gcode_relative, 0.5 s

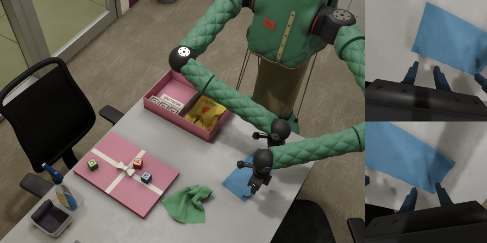R 654 265 831, 0 0 -100, -87 -50 0, 47. L 817 281 832, 0 0 -100, -100 0 0, 39. Base. Camera 1670 474 2324, -51 -34 -79, -56 83 1

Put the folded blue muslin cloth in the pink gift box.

T1 G91 G1 X1.2 Y-6.7 Z2.2 A0.0 B0.0 C-0.2 S46.6
T2 G91 G1 X-0.9 Y-3.0 Z2.6
